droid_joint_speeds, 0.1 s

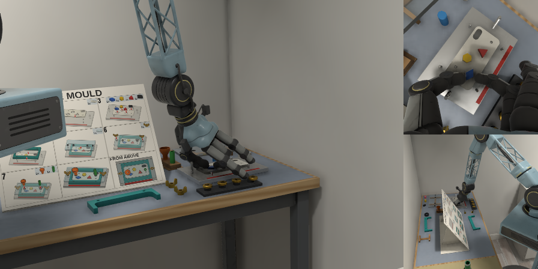R joints 8 52 -1 114 17 -16 73, 761 -133 828, 48 -16 -86, -17 -98 9, 16, tips 0 -22 156, 30 109 168, 0 17 160, -30 115 166. Torso joints 591. Camera -428 -617 1198, 90 39 -21, 39 -92 -5

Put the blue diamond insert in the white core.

[0.00, -0.02, 0.00, 0.01, 0.00, 0.01, 0.00, 0.86, 0.000, 0.000, 0.000, 0.000, 0.000, 0.000, 0.000, 0.000, 0.000, 0.000, 0.000, 0.000, 0.000]
